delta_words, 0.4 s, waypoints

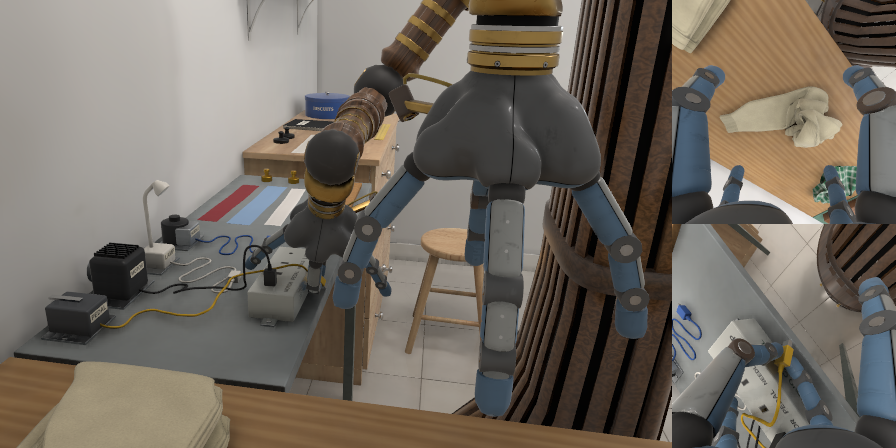R -26 454 935, -8 90 42, -16 40 -90, 10, tips 0 -15 178, 126 0 172, 0 14 178, -125 0 173. L 121 213 398, 0 100 0, 18 0 98, 195, tips 0 110 179, 110 0 179, 0 -110 179, -110 0 179. Camera 484, 1 35 94, 100 -2 0

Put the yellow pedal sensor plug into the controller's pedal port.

R left 2 up 47 near 3 tipnear 6 ccw 1 tipleft 5 close 10t500529479i495500503m500462470r504500502
